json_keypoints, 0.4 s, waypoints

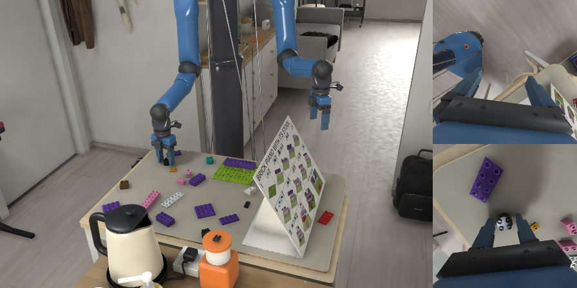R 348 -409 27, 0 0 -100, 71 70 0, 46. L 482 216 156, 0 0 -100, 100 -5 0, 94. Base. Camera 1867 -563 938, -85 21 -49, 27 96 -6
{"right": {"points": [348.3, -409.2, 147.1, 324.8, -432.4, 27.0, 372.1, -385.7, 27.1]}, "left": {"points": [481.7, 215.6, 275.7, 538.9, 213.3, 155.8, 425.0, 218.6, 155.6]}, "base": [0.0, 0.0, 0.000]}

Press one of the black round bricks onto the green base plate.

{"right": {"points": [348.7, -408.9, 147.8, 341.8, -415.9, 27.8, 355.9, -401.8, 27.8]}, "base": [-0.1, 0.1, 0.000]}
